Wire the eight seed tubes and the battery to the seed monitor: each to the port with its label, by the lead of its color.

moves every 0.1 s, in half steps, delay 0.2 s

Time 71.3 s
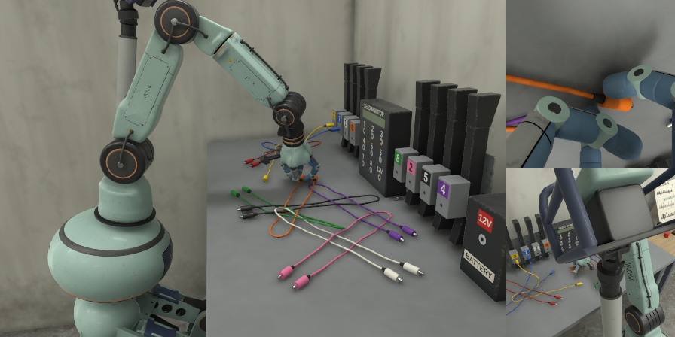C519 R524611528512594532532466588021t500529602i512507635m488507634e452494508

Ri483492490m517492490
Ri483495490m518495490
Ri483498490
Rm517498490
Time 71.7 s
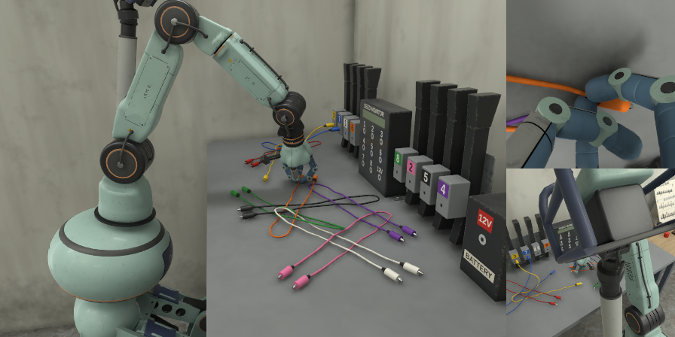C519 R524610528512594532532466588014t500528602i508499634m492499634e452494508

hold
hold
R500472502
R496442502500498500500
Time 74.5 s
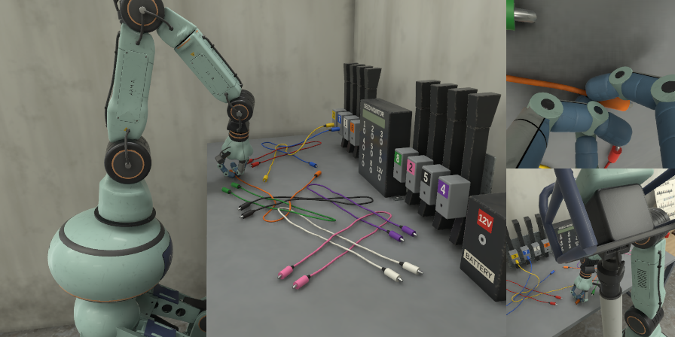C519 R475610546485594530457466584006t500506624i512504632m488505632e430486509

R506456490t500486503i500501502m500501502
R506448488t500493501m503498503
R504452488t500499499m502498501
R504458490t500502499
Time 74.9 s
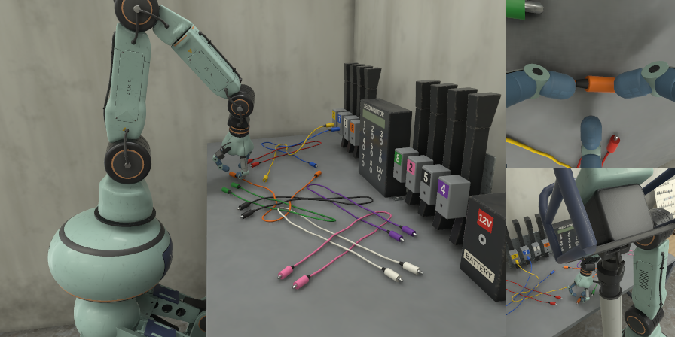C519 R476604545485594530457466584036t500475633i523513632m477514632e424485507

R504466492
R502482496t500501500
hold
R500500500
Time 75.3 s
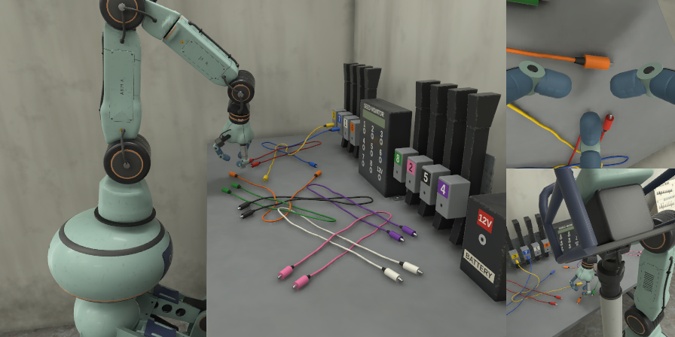C519 R477595543485594531457466584033t500476632i521513632m479512632e419484506

hold
Rt500505504
Rt500519505
Rt500525496
Rt500531482
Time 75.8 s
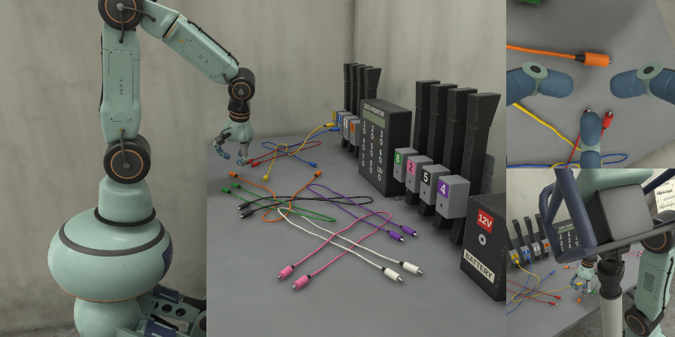C519 R477595543485594530457466584026t500487637i521513632m479512632e420484506

Rt500530474
Rt500526473
Rt500516482
hold
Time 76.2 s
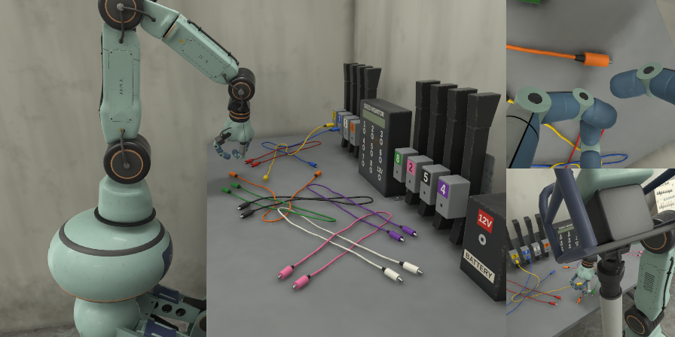C519 R477595543485594530457466584031t500521612i521513632m479512632e420484506

hold
hold
R528492496
R558486493500504500500
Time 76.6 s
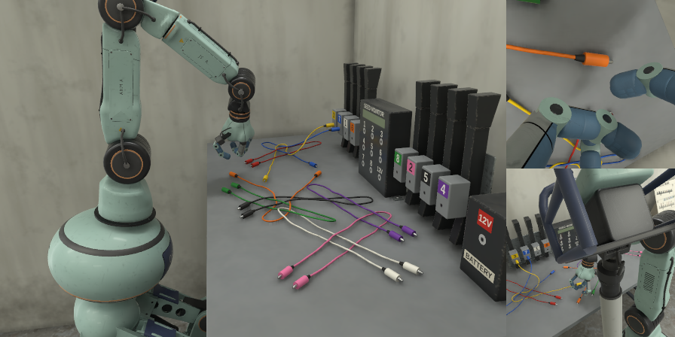C519 R477595543485594530457466584036t500528602i521513632m479512632e420484506

R574488491500520500500
R574492489500536500500
R580492487500548498500
R590494487500554498500
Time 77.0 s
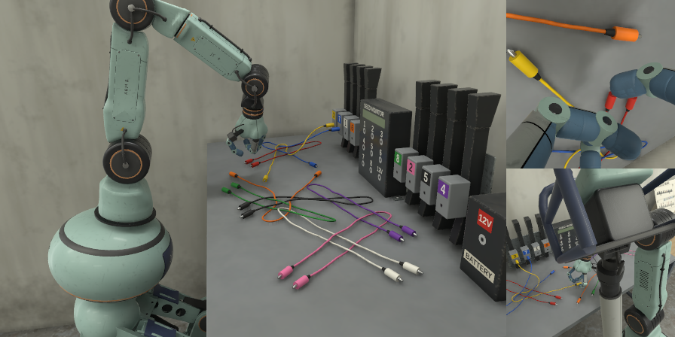C519 R491593541489594532469466589036t500528602i521513632m479512632e428485508

R596496488500558500500
R600498488500560500500
R596500488500558498500
R594504488500556498500
